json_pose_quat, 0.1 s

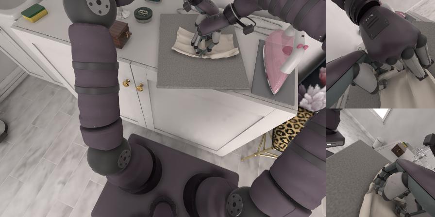R 558 52 887, -1 4 -100, -29 96 4, 0, tips 16 37 137, 23 51 139, 6 49 139, -9 36 57, -23 36 52. L 649 73 890, 1 -2 -100, -27 96 -2, 15, tips 15 -29 139, 23 -58 140, 6 -60 140, -9 -33 66, -22 -32 59. Camera 31 23 1357, 43 17 -89, 36 -93 0
{"right": {"position": [0.558, 0.052, 0.887], "rotation": [0.003, 0.145, -0.989, -0.020], "gripper": 0.000, "thumb": [0.016, 0.037, 0.137], "index": [0.023, 0.051, 0.139], "middle": [0.006, 0.049, 0.139], "ring": [-0.009, 0.036, 0.057], "little": [-0.023, 0.036, 0.052]}, "left": {"position": [0.649, 0.073, 0.890], "rotation": [0.004, -0.138, 0.990, -0.010], "gripper": 0.015, "thumb": [0.015, -0.029, 0.139], "index": [0.023, -0.058, 0.140], "middle": [0.006, -0.060, 0.140], "ring": [-0.009, -0.033, 0.066], "little": [-0.022, -0.032, 0.059]}}

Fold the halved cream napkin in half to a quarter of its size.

{"right": {"position": [0.558, 0.052, 0.883], "rotation": [0.005, 0.145, -0.989, -0.019], "thumb": [0.016, 0.041, 0.136], "index": [0.022, 0.048, 0.138], "middle": [0.006, 0.047, 0.138], "ring": [-0.009, 0.036, 0.058], "little": [-0.023, 0.035, 0.053]}, "left": {"position": [0.648, 0.073, 0.881], "rotation": [0.001, -0.137, 0.990, -0.009], "gripper": 0.017, "thumb": [0.015, -0.027, 0.139], "index": [0.024, -0.059, 0.141], "middle": [0.006, -0.060, 0.141], "ring": [-0.009, -0.033, 0.068], "little": [-0.022, -0.032, 0.061]}}
